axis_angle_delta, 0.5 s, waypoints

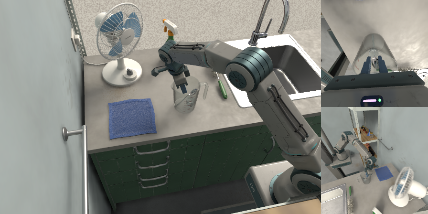R 326 -516 122, -30 0 -95, 0 -100 1, 20. Camera 581 238 948, -13 -62 -77, -98 19 0

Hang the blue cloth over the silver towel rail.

position: 7.8 2.9 5.3; rotation: -0.07 -0.99 -0.11 5.1; gripper: 5.0
